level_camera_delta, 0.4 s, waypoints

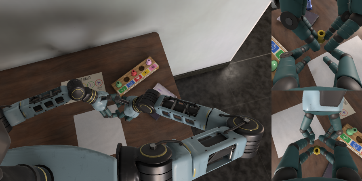R -124 921 262, -56 82 10, 19 0 98, 9, tips 19 -12 131, 19 12 131, -19 14 130, -19 -13 130. L -149 959 278, 65 75 -15, -22 0 -97, 36, tips 18 26 131, 19 -26 131, -19 -26 131, -19 26 131. Base. Camera 998, -7 93 35, 100 7 0

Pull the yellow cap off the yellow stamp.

R492499513500503501500i500500500m500483492r500517492 L514500497500499500499i500500500m500501500r500499500 B500500500
